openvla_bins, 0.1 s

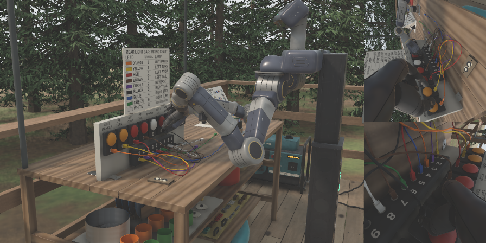R -85 49 1862, -63 48 61, -44 43 -79, 0, tips 12 36 123, 16 58 124, 7 45 63, -10 43 56, -22 42 51. L -53 11 1287, -63 62 46, -46 18 -87, 13, tips 15 -27 124, 15 -67 126, 6 -44 74, -10 -41 66, -21 -39 59. Base. Camera 556, 0 -98 -20

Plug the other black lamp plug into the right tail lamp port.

128 127 128 128 128 128 0 128 128 128 128 128 128 128 128 128 128 128 128 128 128 128 128 128 128 128 128 128 34 128 128 128 128 128 128 128 128 128 128 128 128 128 128 128 128 128 128
